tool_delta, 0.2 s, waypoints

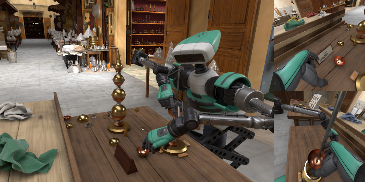R 193 370 926, 41 91 -11, -26 0 -97, 46, tips 16 5 125, 15 87 126, 7 45 62, -11 43 56, -22 42 51. L 82 465 748, -3 91 41, 100 0 8, 50, tips 15 -2 125, 15 -91 126, 7 -44 74, -10 -40 66, -21 -39 59. Base. Camera 578, 1 29 96, 100 -2 0

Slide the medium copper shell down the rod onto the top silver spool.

R500500501500500500485t500511500i500490500m500500500r500500500l500500500 L500500501500500500499t500500500i500500500m500500500r500500500l500500500 B500500500
